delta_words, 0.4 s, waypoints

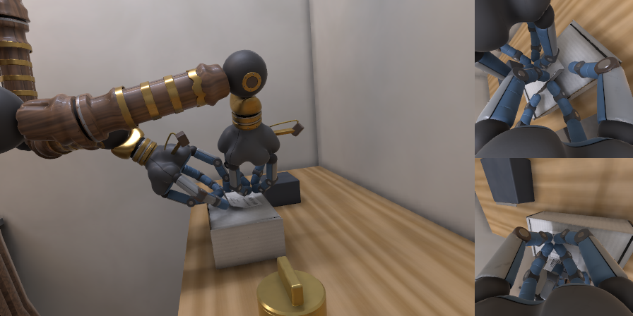R 11 198 654, -3 88 47, -61 36 -70, 10, tips 0 -17 176, 13 0 174, 0 13 175, -13 0 174. L -66 205 626, 76 64 11, 15 0 -99, 90, tips 0 52 178, 25 0 178, 0 -58 179, 5 -2 168. Base. Camera 319, -2 19 98, 99 11 0

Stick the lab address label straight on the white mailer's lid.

R left 7 down 18 away 4 tipaway 0 open 12t500496504i508500505m500508505r492500505 L right 0 close 1t500500500i500500500m500500500r500500500 B500500500
